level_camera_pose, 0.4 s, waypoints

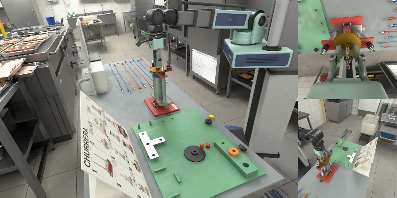R 18 312 924, -1 100 0, -29 0 96, 35. Base. Camera 568, -5 49 87, 100 9 0
R504578481499600500471500596035 B500500500

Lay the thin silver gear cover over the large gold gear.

R503562473499600500471500596050
